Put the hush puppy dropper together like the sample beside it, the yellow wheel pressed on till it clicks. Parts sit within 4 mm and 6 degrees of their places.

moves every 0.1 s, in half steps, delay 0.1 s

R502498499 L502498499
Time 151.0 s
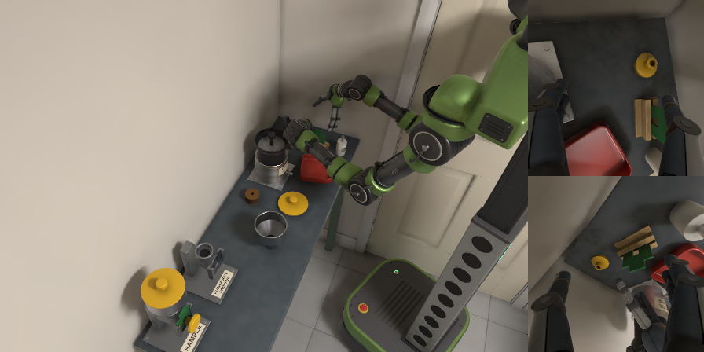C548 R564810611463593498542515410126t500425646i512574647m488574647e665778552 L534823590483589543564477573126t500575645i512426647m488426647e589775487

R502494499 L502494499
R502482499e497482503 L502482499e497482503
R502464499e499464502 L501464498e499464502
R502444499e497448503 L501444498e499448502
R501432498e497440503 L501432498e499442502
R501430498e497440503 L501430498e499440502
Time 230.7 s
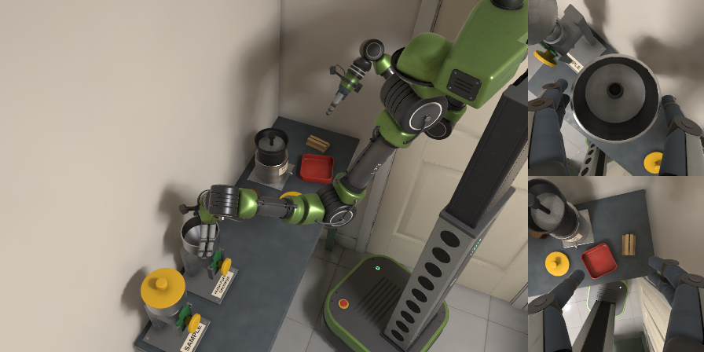C548 R569766580470594517548500588090t500446646i512553647m488553647e657759549 L458771438469595491474501596126t500575645i512426647m488426646e556752450

hold
L504490501
L507480502
L514462506
L523448516499504502500t500495500i500504500m500504500
L541438532499508502500t500488500i500512500m500512500
L559436552497514503500t500488500i500512500m500512500
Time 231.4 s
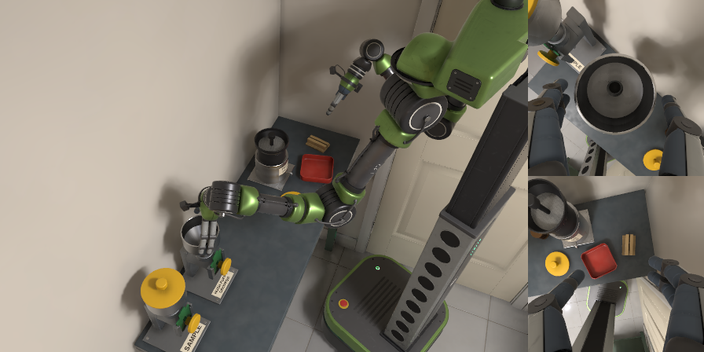C548 R569766580470594517548500588090t500446646i512553647m488553647e657759549 L460767438469595491474501597126t500574645i512427647m488427647e556752450

L576450574497520503500t500489500i500511500m500511500
L590468592497524503500t500489500i500511500m500511500
L596496605496528501500t500489500i500511500m500511500
L596518614496532499500t500489500i500511500m500511500
L592540615497534497500t500489500i500511500m500511500
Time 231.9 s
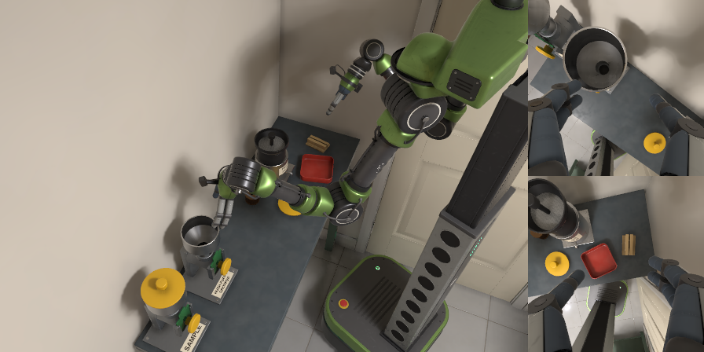C548 R569766580470594517548500588090t500446646i512553647m488553647e657759549 L473758452465594493486502599092t500555646i512446647m488446647e563756454

L588556614499536496500t500489500i500511500m500511500
L585570613498536494500t500489500i500511500m500511500
L582578609498538494500t500489500i500511500m500511500
L580584608498538492500t500496499i500503499m500503499
L577588605500538492500t500498500i500502500m500502500
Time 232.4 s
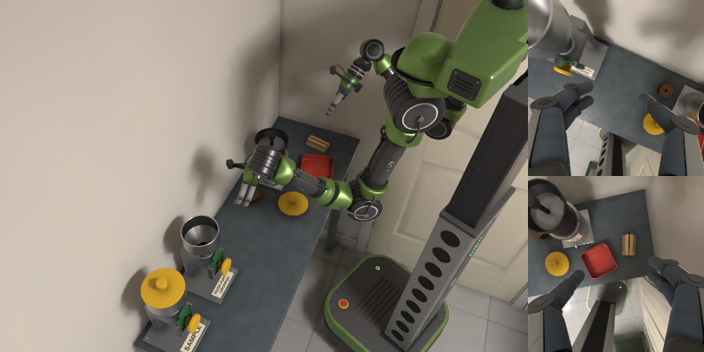C548 R569766580470594517548500588090t500446646i512553647m488553647e657759549 L489769474467594498509505599059t500539646i512462647m488462647e580760461

L577592605500540492500t500496499i500503499m500503499
L578592602500540492500t500489498i500508499m500508499
L581592599500540492500t500498500i500502500m500502500
L584592596502538491500t500493499i500506499m500506499
L588592593502538493500t500504501i500498501m500499501
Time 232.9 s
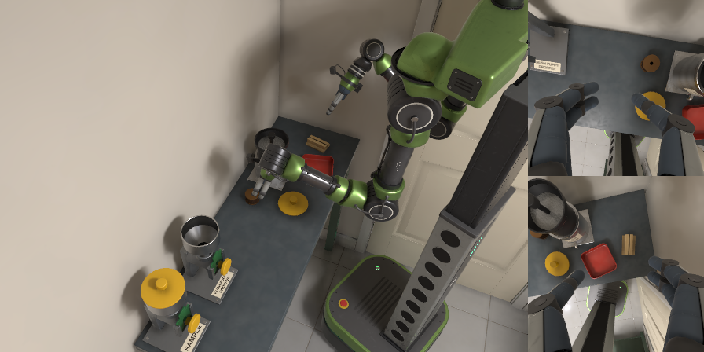C548 R569766580470594517548500588090t500446646i512553647m488553647e657759549 L503787495472596505535505594045t500530644i512469646m488468646e593761462

L592592588503538495500
L598592578506538498500m500497501
L601594566506538500500i500499500
L596588551509534502500
L586580537509530504500
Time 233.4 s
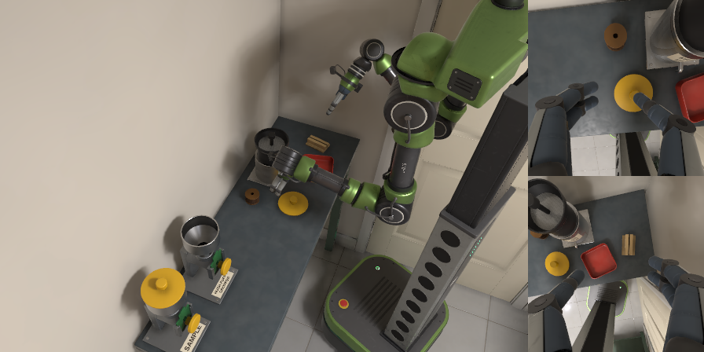C548 R569766580470594517548500588090t500446646i512553647m488553647e657759549 L521805512477597513557503582049t500534645i512467647m488467647e603760458

L567564522509524504500
L550548513509518504500
L528528504
hold
L506504500
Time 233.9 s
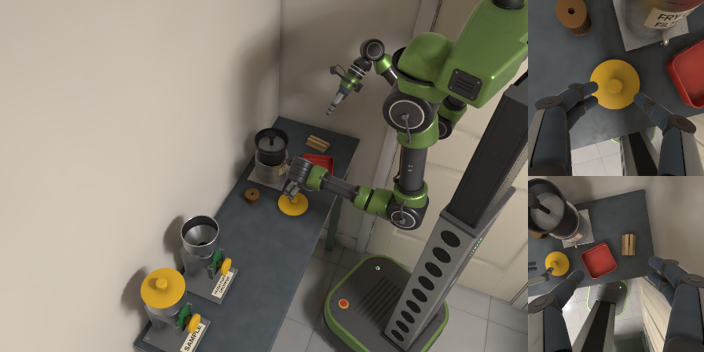C548 R569766580470594517548500588090t500446646i512553647m488553647e657759549 L534817517478595521570500572050t500534645i512467647m488467647e610759453

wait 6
L499500498
hold
hold
L501498498
hold
hold
hold
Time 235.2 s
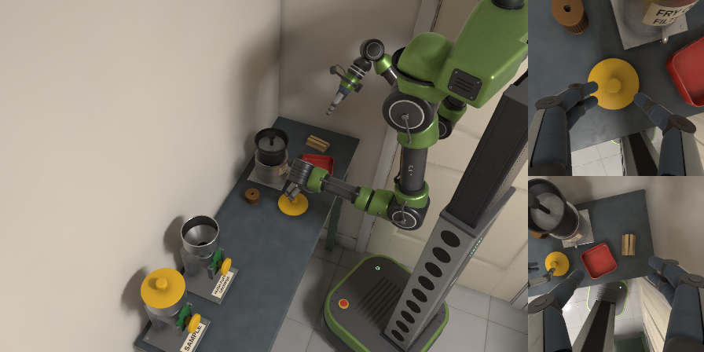C548 R569766580470594517548500588090t500446646i512553647m488553647e657759549 L534818517478595522570500571050t500534645i512467647m488467647e610759453

L500508500t500495500i500505500m500505500
L498522501
L495542504t500495500i500505500m500505500
L491558505501500502500i500502500
L492564507t500493499i500506499m500506499
L492562507t500497499i500503499m500503499
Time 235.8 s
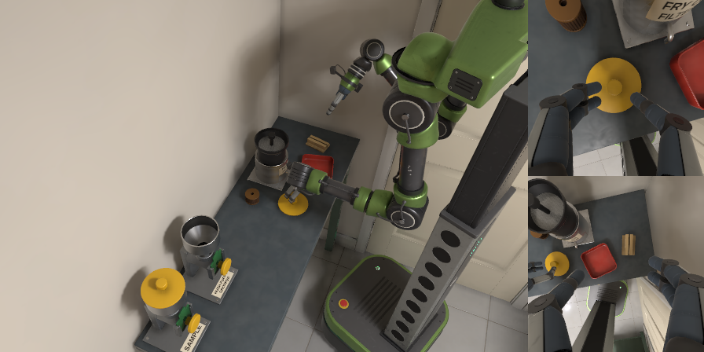C548 R569766580470594517548500588090t500446646i512553647m488553647e657759549 L533823517478595522570500571040t500529645i512472647m488472647e609759453

L495550506t500501500i500501500m500501500
L499534502t500503501i500498501m500498501
L500518500
L500508500m500499500
hold
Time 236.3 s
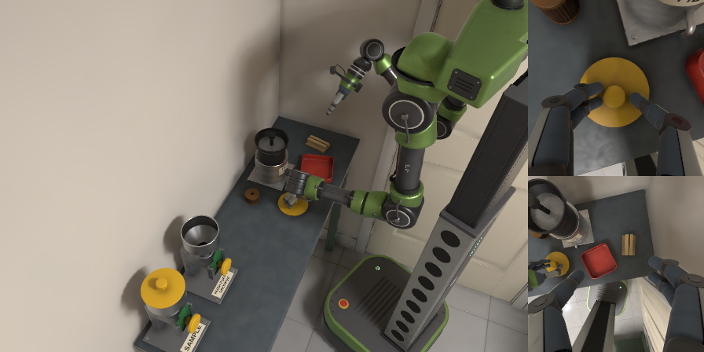C548 R569766580470594517548500588090t500446646i512553647m488553647e657759549 L532832518477595522570500571037t500528645i512474647m488474647e607760455

Lt500496500i500505500m500505500
Lt500495500i500506500
Lt500495500m500505500
Lt500495500i500506500m500506500
Lt500495500i500506500m500506500
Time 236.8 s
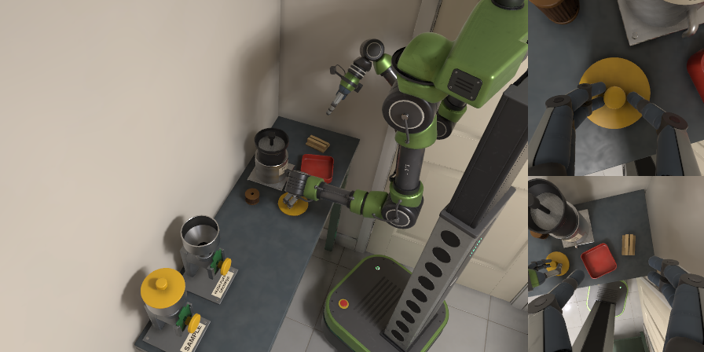C548 R569766580470594517548500588090t500446646i512553647m488553647e657759549 L532833518477595522570500571029t500524646i512478647m488478647e606760455

Lt500495500i500506500m500506500
Lt500499499i500501499m500502499
Lt500493497i500505498m500506498
Lt500487495i500509496m500510496
Lt500482493i500512495m500513495
Lt500484494i500512496
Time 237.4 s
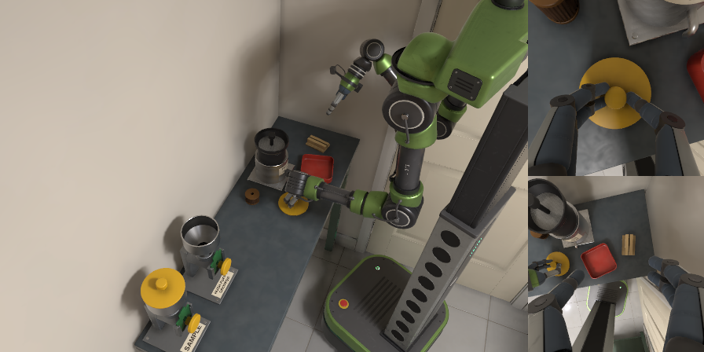C548 R569766580470594517548500588090t500446646i512553647m488553647e657759549 L532833518477595522570500571022t500521645i512483646m488481647e606760455

Lm500513495
hold
hold
L502494499
L502488499
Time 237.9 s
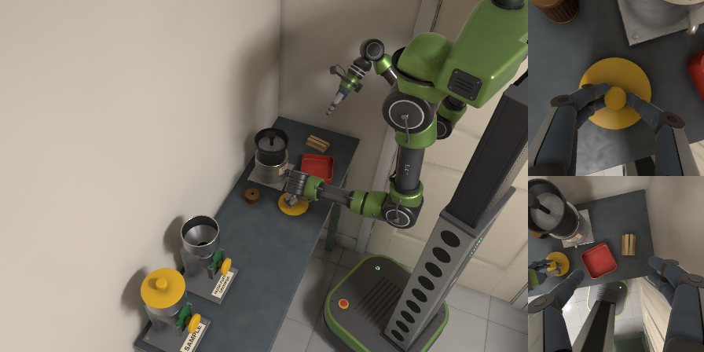C548 R569766580470594517548500588090t500446646i512553647m488553647e657759549 L532833518477595522570500571020t500520645i512483646m488481647e606760455

L498474499498498501500
L489458499498494499500
L474436495496488499500
L458416492495484497500
L440400480495478497500
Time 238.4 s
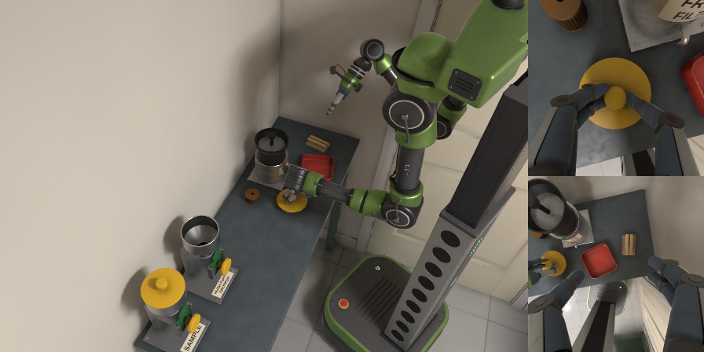C548 R569766580470594517548500588090t500446646i512553647m488553647e657759549 L529826518477595520568501574020t500520645i512483646m488481647e606760455

L426392469497472497500
L418388455498468499500
L417386443498464501500
L418386432499464502500
L420386426499464502500
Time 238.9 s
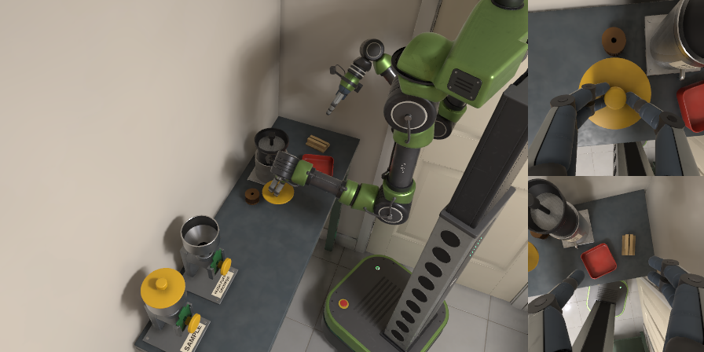C548 R569766580470594516548500588090t500446646i512553647m488553647e657759549 L515806511475596514552501585020t500520645i512483646m488481647e601760459

L423388423501464502500
L425388422501464502500
L426386419501464502500
L426386419499462502500
L428386417499462502500
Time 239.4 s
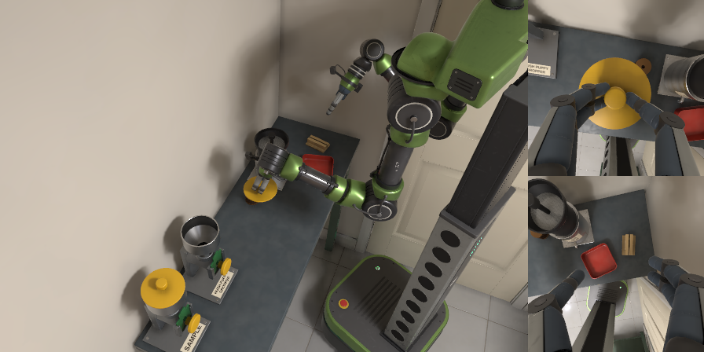C548 R569766580470594516548500588090t500446646i512553647m488553647e657759549 L499784496471595508530501595020t500520645i512483646m488481647e591761462

L428388417499462502500
L427390413499462502500
L426394411499462502500
L424404405499462502500
L423416400499462502500
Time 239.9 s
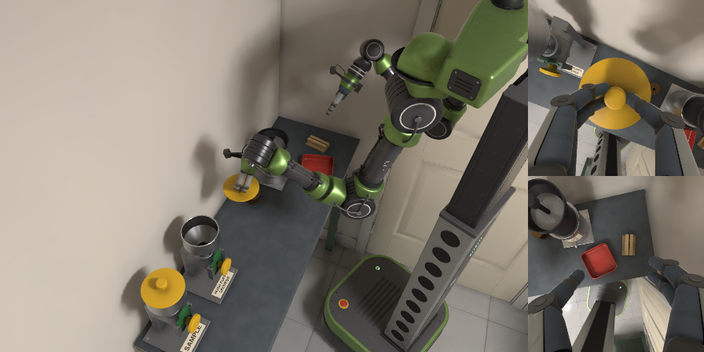C548 R569766580470594517548500588090t500446646i512553647m488553647e657759549 L485763480469595500506502600020t500520645i512483646m488481647e574759462

L420434392499462502500
L421450388501464502500
L431470391500468500500
L440484403500472500500
L457494425500478500500
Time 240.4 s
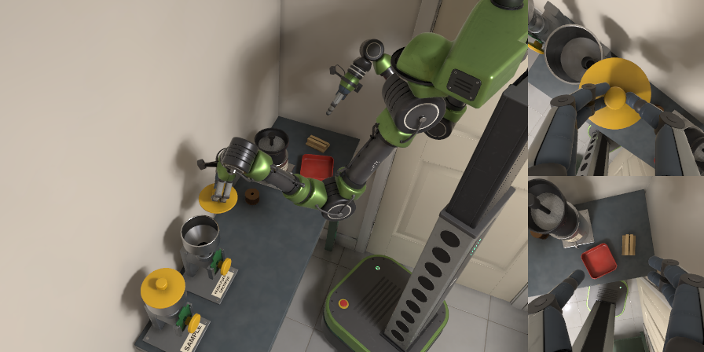C548 R569766580470594517548500588090t500446646i512553647m488553647e657759549 L469753459470595493482501598020t500520645i512483646m488481647e557754456

L472500446500484500500
L485500469
hold
hold
hold
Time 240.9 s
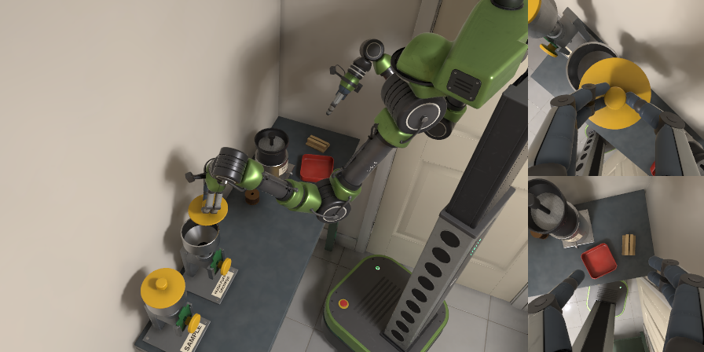C548 R569766580470594517548500588090t500446646i512553647m488553647e657759549 L464753451471595491474501596020t500520645i512483646m488481647e553751453

L504498499
hold
hold
hold
hold
L505496503
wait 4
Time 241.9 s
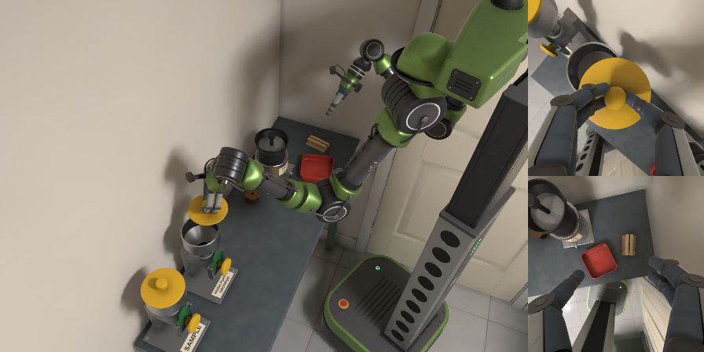C548 R569766580470594517548500588090t500446646i512553647m488553647e657759549 L464753451471595491473501596020t500520645i512483646m488481647e553751453

L498500486
L492504471501500502500
L483510451
L478516438
L478520440501500502500
L483524449
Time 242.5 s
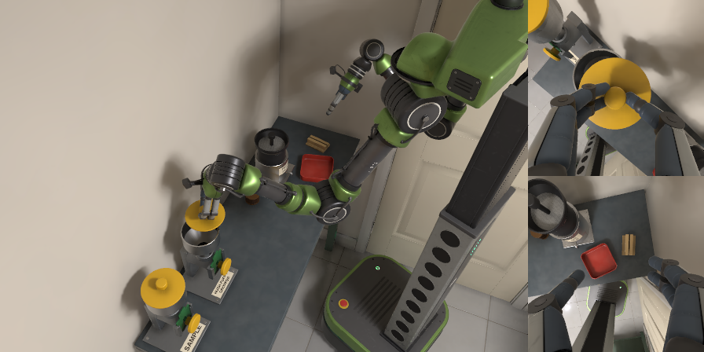C548 R569766580470594517548500588090t500446646i512553647m488553647e657759549 L462755445470595491474501596020t500520645i512483646m488481647e552750451

L490526467
L497526482t500485495m500514495
L500522494
L501520498
hold
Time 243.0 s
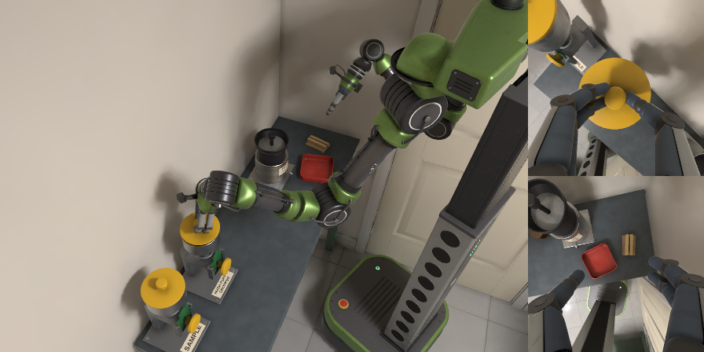C548 R569766580470594517548500588090t500446646i512553647m488553647e657759549 L459760438470595491474501596020t500520645i512483646m488481647e552750448

L504508499t500489496i500509497m500511496
Lt500496499i500503499m500504499
Lt500501500i500499500m500499500
Lt500502500i500498500m500498500
Lt500503500i500497500m500497500
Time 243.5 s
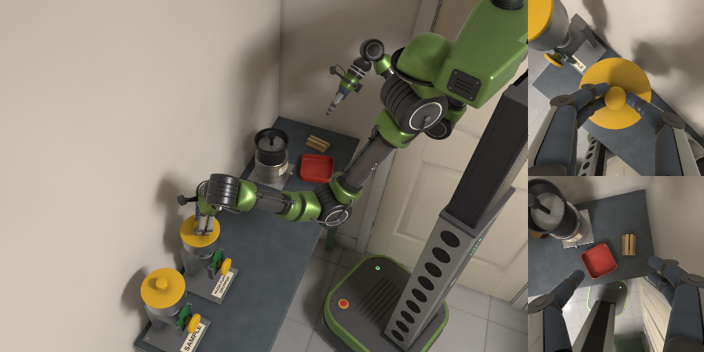C548 R569766580470594517548500588090t500446646i512553647m488553647e657759549 L459762438470595491473501596023t500521645i512482647m488480647e552750449

Lt500504500i500496500m500496500
Lt500508500i500491500m500493500
Lt500505500
Lm500495500
hold
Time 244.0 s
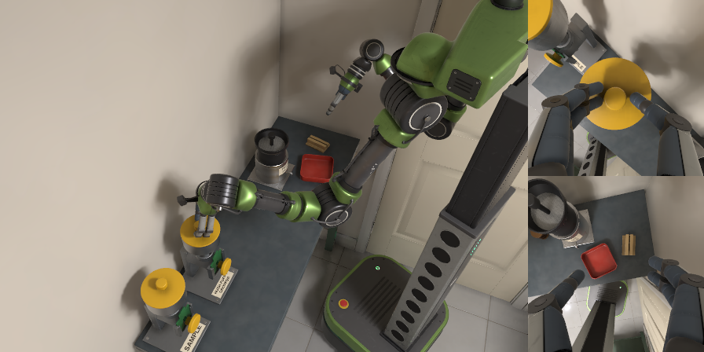C548 R569766580470594517548500588090t500446646i512553647m488553647e657759549 L459762438470595491473501596038t500529645i512473647m488473647e552751449

Lm500499500
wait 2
L504488501
L508476500501500502500t500505500i500496500m500496500
L519454492498500509500t500513500i500487500m500488500
L532438482498500515500t500514500i500486500m500486500
L555432459496500528500
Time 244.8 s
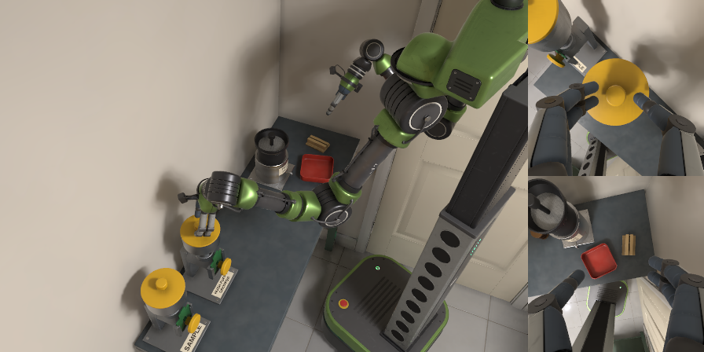C548 R569766580470594517548500588090t500446646i512553647m488553647e657759549 L460758438468594491474500596054t500537645i512465647m488465647e552750448

L576434438495500539500t500505500
L593442419493500546500
L604448407491500548500
L605450404491500546500
L601452412492500542500
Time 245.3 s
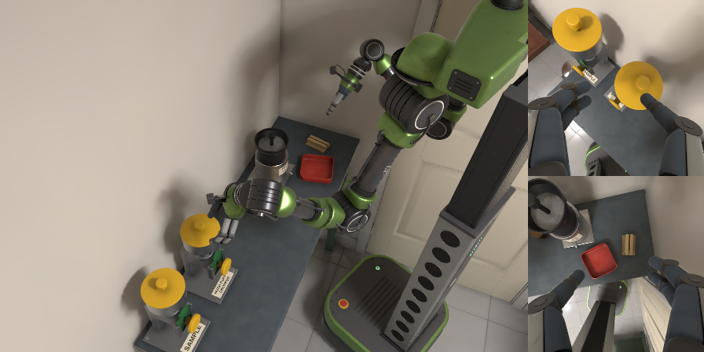C548 R569766580470594517548500588090t500446646i512553647m488553647e657759549 L474746424444582487474497596069t500544645i512458647m488458647e565755447

L582460430493498533500
L560468449495498524500
L537480470496498516500
hold
hold
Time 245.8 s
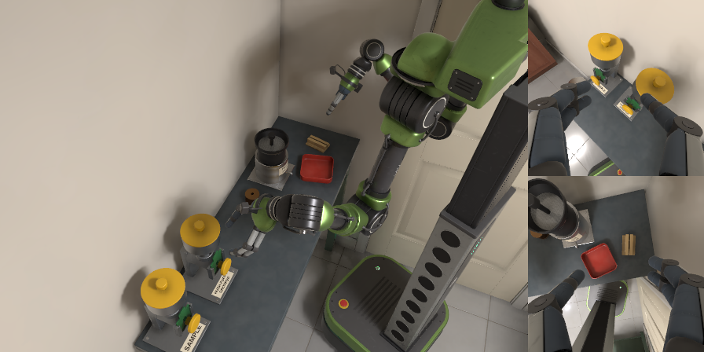C548 R569766580470594517548500588090t500446646i512553647m488553647e657759549 L486740413430569484474496596069t500544645i512458647m488458647e578759448

hold
L504498499
hold
hold
hold
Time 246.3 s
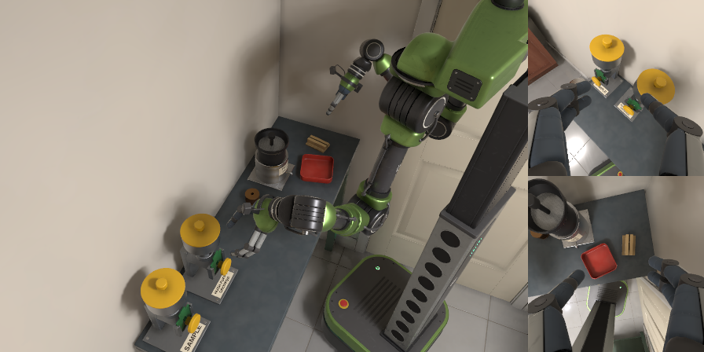C548 R569766580470594517548500588090t500446646i512553647m488553647e657759549 L487739412429569484474496596069t500544645i512458647m488458647e579759448

hold
hold
hold
hold
hold
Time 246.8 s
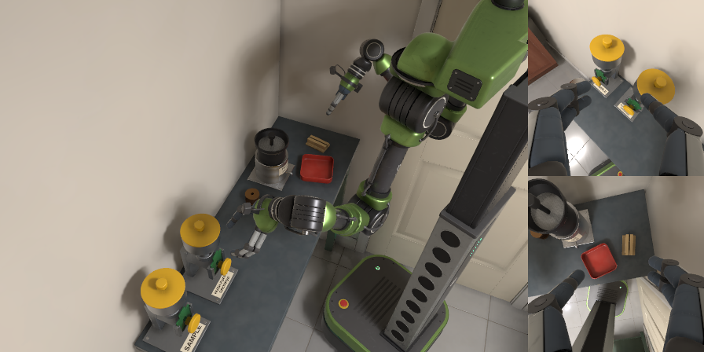C548 R569766580470594517548500588090t500446646i512553647m488553647e657759549 L487739412429569484474496596069t500544645i512458647m488458647e579759448

done
